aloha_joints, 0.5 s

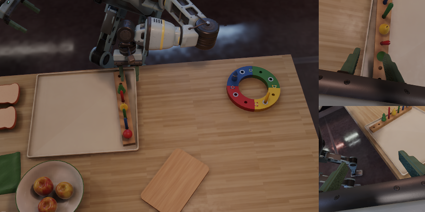R joints 86 48 -24 114 -62 89 -37, 441 -169 244, -11 82 -56, 99 15 2, 110. L joints 123 65 -80 130 -106 98 89, 469 307 136, 33 16 -93, 44 -90 0, 50. Torso joints 307. Base. Camera 1291 867 1464, -48 -25 -84, -43 90 -2
[2.146, 1.126, -1.388, 2.277, -1.843, 1.713, 1.555, 0.45, 1.503, 0.833, -0.416, 1.981, -1.080, 1.553, -0.648, 1.00, 0.307, 0.000, 0.000, 0.000]

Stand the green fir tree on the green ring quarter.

[2.090, 1.002, -1.413, 2.248, -1.922, 1.684, 1.570, 0.45, 1.501, 0.833, -0.416, 1.981, -1.080, 1.552, -0.649, 1.00, 0.307, 0.000, 0.000, 0.000]
